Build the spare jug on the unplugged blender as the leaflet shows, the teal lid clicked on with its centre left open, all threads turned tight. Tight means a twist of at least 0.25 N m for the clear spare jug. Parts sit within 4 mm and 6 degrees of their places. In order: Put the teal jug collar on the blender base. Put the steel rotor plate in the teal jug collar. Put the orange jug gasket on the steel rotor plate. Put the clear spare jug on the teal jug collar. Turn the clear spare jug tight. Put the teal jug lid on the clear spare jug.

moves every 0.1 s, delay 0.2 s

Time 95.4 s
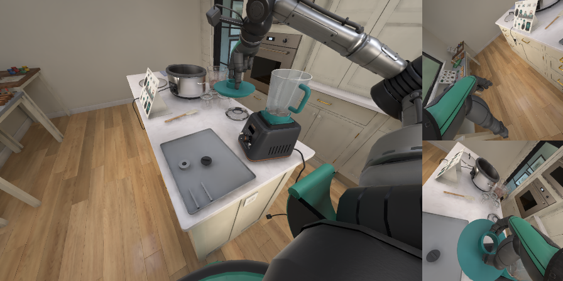C541 R523535376500600499495501600047t515516624i524578625m506577625r490542556l478542551e593519311 L362538264500600500549500413096t515512623i521394624m504394625r487393622l472396602e382542177 E470540

R549483518501503500500
R551490516500503500500
R553494515500503499500
R552495515
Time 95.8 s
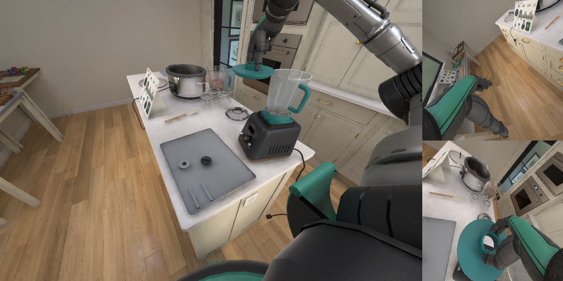C541 R542527384499600499498501600047t515516624i524578625m506577625r490542556l478542551e596521308 L362537264500600500549500413096t515512623i521394624m504394625r487393622l472396602e381542177 E470540

R552496515500502500500
R551495514500502500500
R545496512500502500500
R535496509501502499500
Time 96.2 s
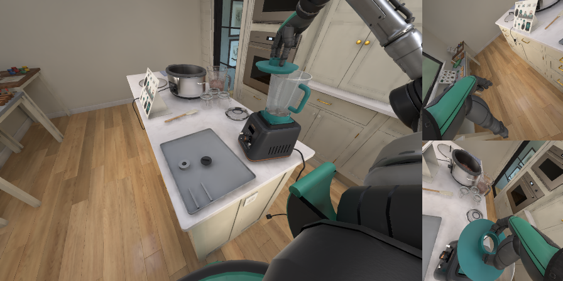C541 R564525390500600499501501600047t515516624i524578625m506577625r490542556l478542551e600523305 L362537264500600500549500413096t515512623i521394624m504394625r487393622l472396602e381542177 E470540

R523497506
R513498503
R505499501
hold
